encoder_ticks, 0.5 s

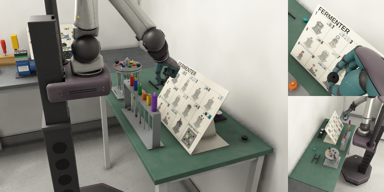R joints 76 18 27 121 41 53 -97, 344 -157 281, -10 23 -97, 91 41 0, 10, tips 15 30 124, 15 65 125, 7 44 63, -10 43 56, -22 41 51. Torso joints 801. Base. Camera -28 -1142 711, 26 86 -43, 96 -29 0
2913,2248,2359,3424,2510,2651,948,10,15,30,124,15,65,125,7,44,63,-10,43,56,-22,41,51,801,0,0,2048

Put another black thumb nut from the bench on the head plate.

2739,2249,2483,3480,2470,2634,922,0,16,43,120,17,52,121,7,44,63,-10,43,56,-21,41,51,801,0,0,2048
